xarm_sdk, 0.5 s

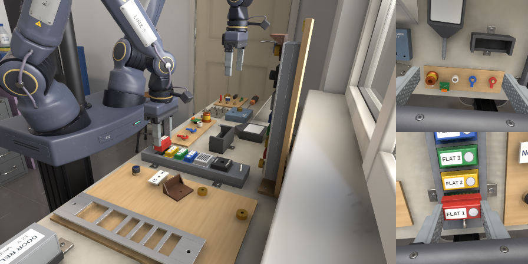R 336 -16 822, 0 0 -100, -1 -100 0, 47. L 461 245 1003, 0 0 -100, 0 -100 0, 110. Base. Camera 721 -601 1149, -38 83 -40, 90 43 3
right.set_servo_cartesian([335.8, -15.8, 822.0, -179.9, 0.0, -0.3])
right.set_gripper_position(362)
left.set_servo_cartesian([461.2, 245.1, 1003.0, -180.0, 0.1, 0.0])
left.set_gripper_position(850)
base.move(0.0, 0.0, 0.0)

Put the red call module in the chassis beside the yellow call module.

right.set_servo_cartesian([336.1, -16.2, 815.4, -179.9, 0.0, -0.4])
right.set_gripper_position(286)
left.set_servo_cartesian([460.9, 245.1, 1003.1, -179.9, 0.1, 0.0])
base.move(0.0, 0.1, 0.0)
